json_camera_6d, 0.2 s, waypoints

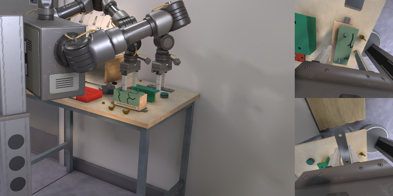R 60 -53 1786, -6 95 31, -51 24 -83, 27. L -86 -59 1865, -7 95 32, -51 24 -83, 75. Base. Camera 649, 7 -95 -32
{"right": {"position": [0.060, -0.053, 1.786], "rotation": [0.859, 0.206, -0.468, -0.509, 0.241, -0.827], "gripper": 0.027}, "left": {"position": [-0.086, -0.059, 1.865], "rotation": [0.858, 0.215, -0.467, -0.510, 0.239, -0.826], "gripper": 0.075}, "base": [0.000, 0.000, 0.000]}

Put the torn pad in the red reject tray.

{"right": {"position": [0.060, -0.053, 1.786], "rotation": [0.859, 0.206, -0.469, -0.509, 0.242, -0.826], "gripper": 0.000}, "left": {"position": [-0.087, -0.043, 1.870], "rotation": [0.858, 0.214, -0.467, -0.510, 0.240, -0.826], "gripper": 0.075}, "base": [0.000, 0.000, 0.000]}
